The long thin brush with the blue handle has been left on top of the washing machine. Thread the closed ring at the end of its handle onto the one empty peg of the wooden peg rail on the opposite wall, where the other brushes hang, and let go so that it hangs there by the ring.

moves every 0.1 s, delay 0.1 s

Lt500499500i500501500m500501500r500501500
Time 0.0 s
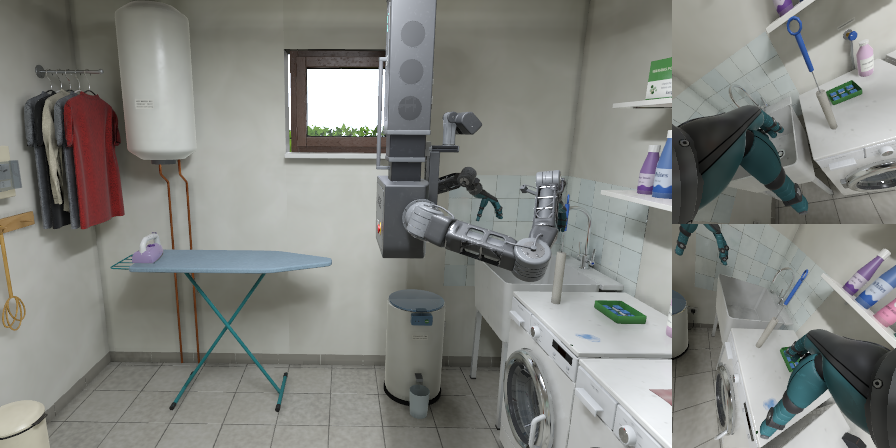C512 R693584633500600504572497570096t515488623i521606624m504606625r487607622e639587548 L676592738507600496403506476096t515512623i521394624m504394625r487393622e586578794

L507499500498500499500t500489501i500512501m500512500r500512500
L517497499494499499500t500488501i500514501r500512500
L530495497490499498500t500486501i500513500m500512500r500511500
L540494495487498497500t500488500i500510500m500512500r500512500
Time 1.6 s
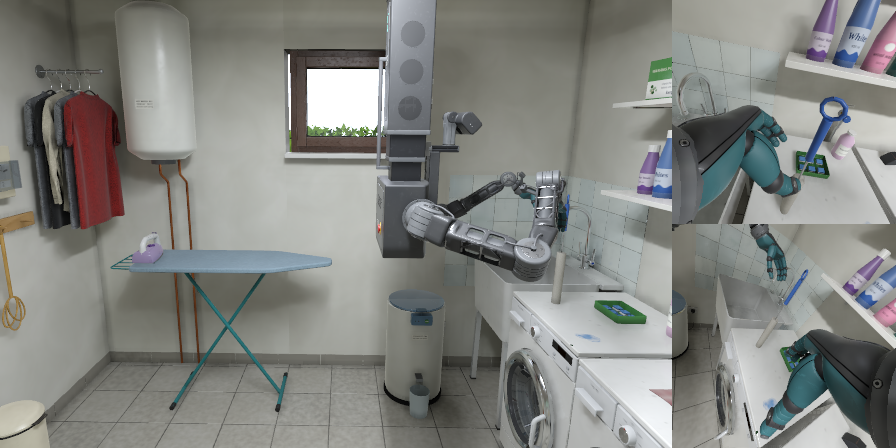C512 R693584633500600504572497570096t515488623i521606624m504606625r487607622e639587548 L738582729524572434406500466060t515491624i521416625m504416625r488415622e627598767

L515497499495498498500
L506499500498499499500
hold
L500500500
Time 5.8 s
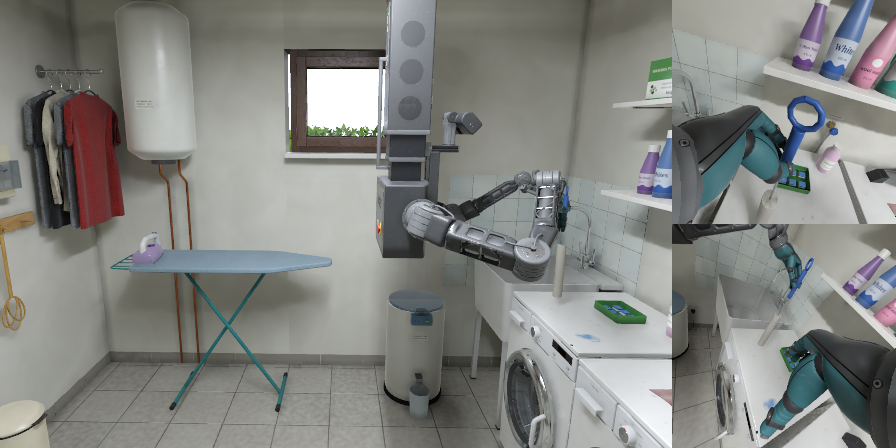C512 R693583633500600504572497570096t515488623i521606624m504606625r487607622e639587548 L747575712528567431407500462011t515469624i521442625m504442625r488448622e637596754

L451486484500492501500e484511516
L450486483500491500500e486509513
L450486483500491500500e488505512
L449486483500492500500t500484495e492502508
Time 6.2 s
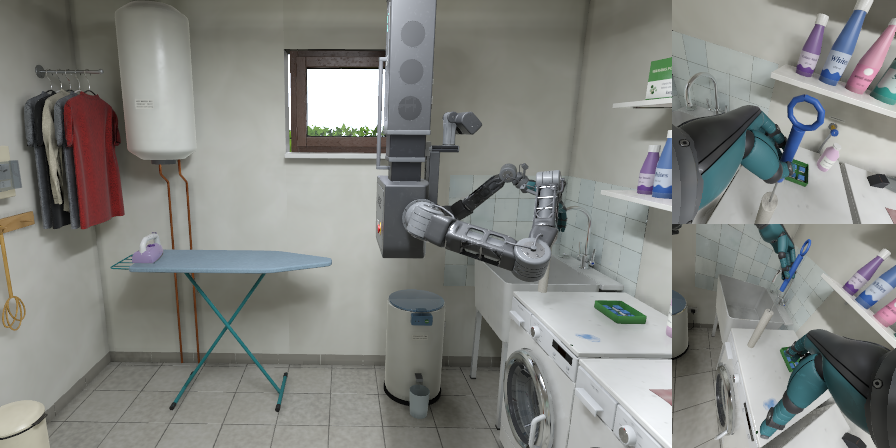C512 R693584633500600504572497570096t515488623i521606624m504606625r487607622e639587548 L728569706537567436413501451011t515468624i521442625m504442625r488448622e632599760

L450486483500492501500
L451486483500492501500
L455487485500492501500
L461489487500493501500e501484508
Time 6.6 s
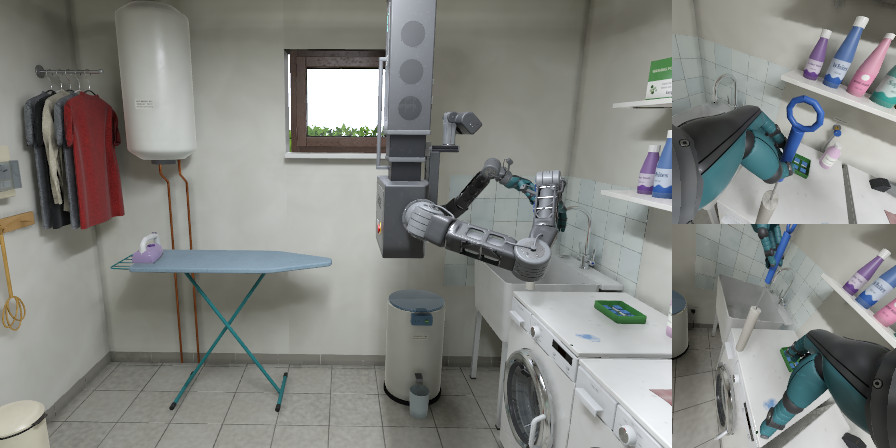C512 R693584633500600504572497570096t515488623i521606624m504606625r487607622e639587548 L707563699545567441420500440011t515468624i521442625m504442625r488448622e629599763

L470491489500495500500e499479513
L478493493500497500500e499480511
L487497496500499501500e500489505
Le500495502
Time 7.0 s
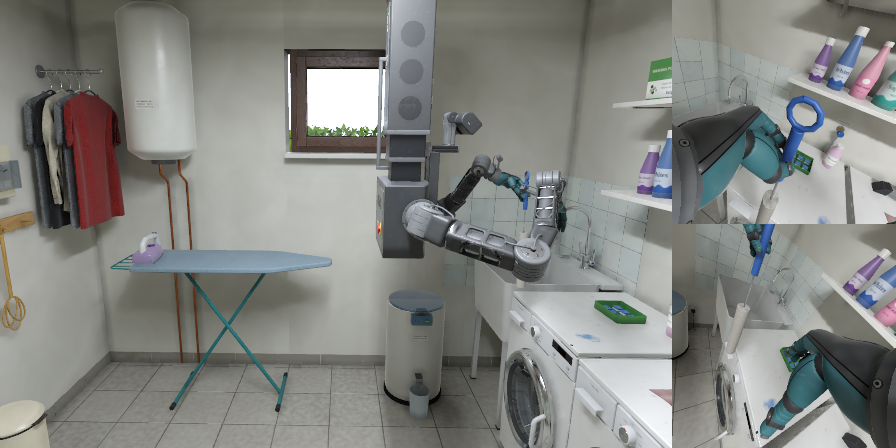C512 R693584633500600504572497570096t515488623i521606624m504606625r487607622e639587548 L696560695549567444424500435011t515468624i521442625m504442625r488448622e629592767

hold
L501500500500500500500
hold
hold
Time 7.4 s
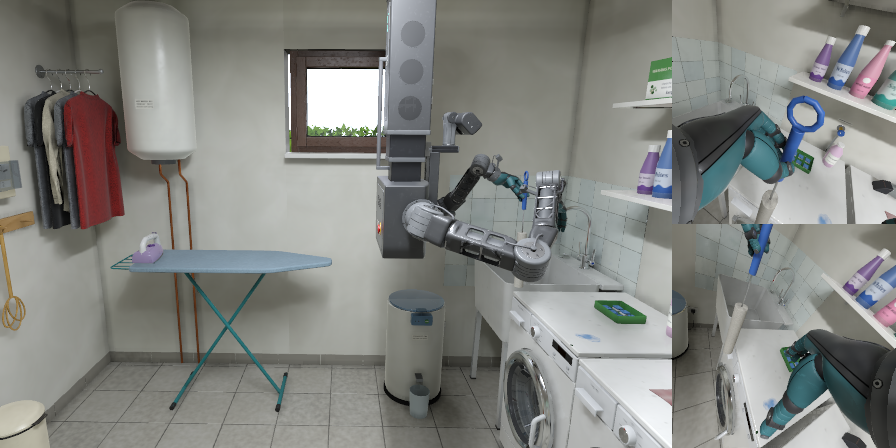C512 R693584633500600504572497570096t515488623i521606624m504606625r487607622e639587548 L695560695549567444424500435011t514468624i521442625m504442625r488448622e629591768

B499500502
B497500504
B495500508
B494500511
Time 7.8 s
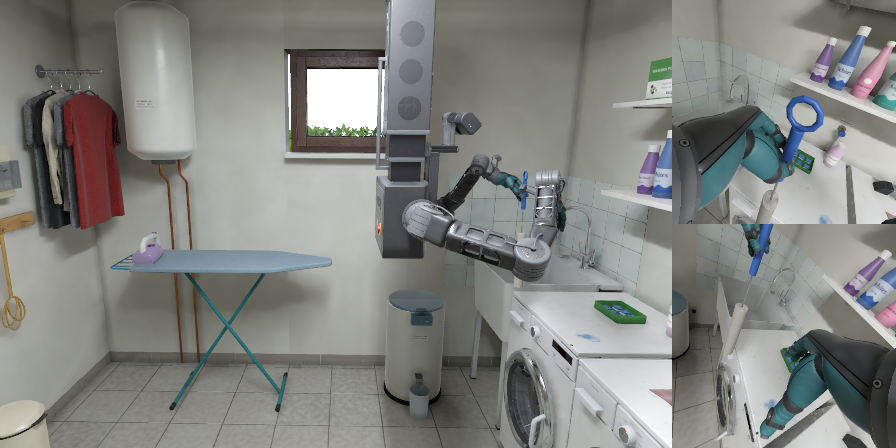C512 R692583634500600504571497570096t515488623i521606624m504606625r487607622e639587548 L694560696549567444425500434011t514468624i521442625m504442625r488448622e628591768

B492500515
B489500518
L499500500 B487501521
B485501523
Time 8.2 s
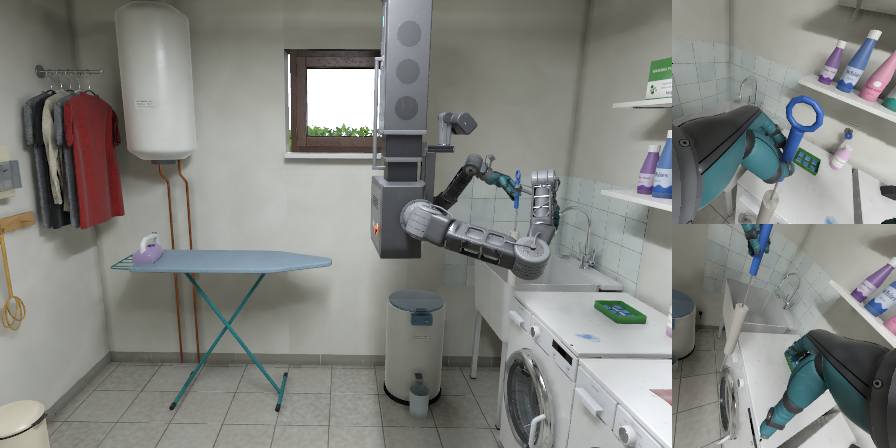C512 R689584640500600504568497574096t515488623i521606624m504606625r487607622e640587551 L688560702551567447428500431011t514468624i521442625m504442625r488448622e620591771

B483501527
B480502530
B477502533
B474503536
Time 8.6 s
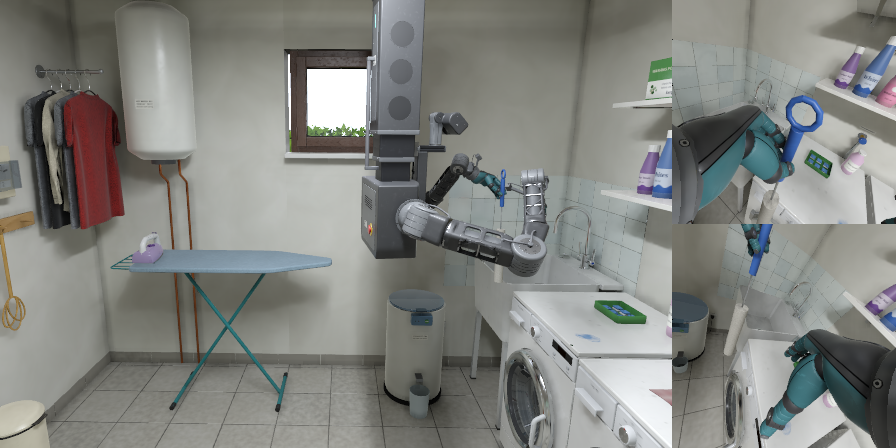C512 R682583651500600504561497579096t515488623i521606624m504606625r487607622e641587558 L675560713556567451434500425011t515468624i521442625m504442625r488448622e603591775

B472505539
B469506541
B466507544
B463509547
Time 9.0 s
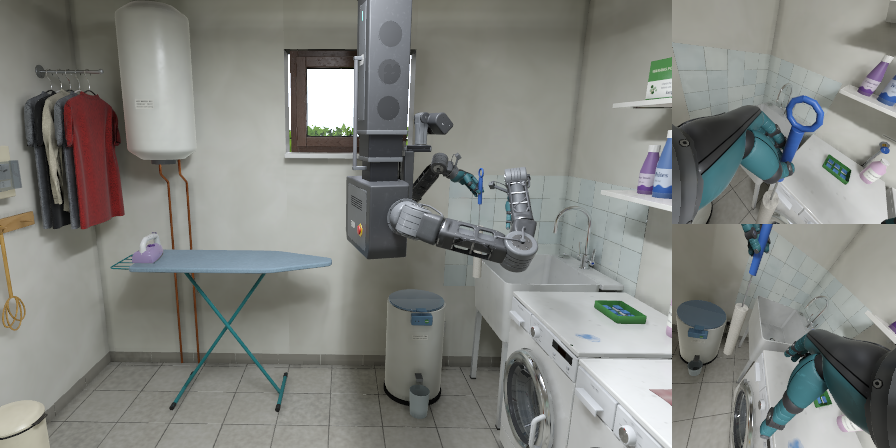C512 R669583666499600504552497585096t515488623i521606624m504606625r487607622e639587569 L655560727561567458443500418011t514468624i521442625m504442625r488448622e577591781

B460511549
B457514551
B455517553
B452519555
